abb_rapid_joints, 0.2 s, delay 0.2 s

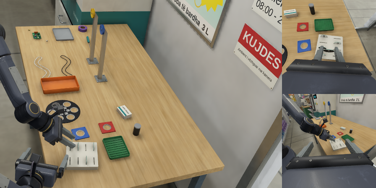R joints 40 -8 -3 127 61 76 50, 354 -238 245, 57 78 -27, 81 -58 2, 110. L joints -18 44 25 111 69 -40 103, 506 -75 91, 69 -25 -68, -34 -94 0, 37. Torso joints 495. Camera 126 -936 1109, 48 62 -61, 85 -49 18
T_ROB_R: MoveAbsJ [39.7,-7.9,-2.9,126.6,61.0,75.9,49.7], vmax, fine, tool0;
T_ROB_R: g_MoveTo 110.0;
T_ROB_L: MoveAbsJ [-18.2,44.2,25.0,111.0,69.3,-40.2,103.5], vmax, fine, tool0;
T_ROB_L: g_MoveTo 36.8;
Set_torso [495.1];

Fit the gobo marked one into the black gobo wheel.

T_ROB_L: MoveAbsJ [-7.5,39.8,22.5,113.5,57.6,-35.0,108.1], vmax, fine, tool0;
T_ROB_L: g_MoveTo 34.9;
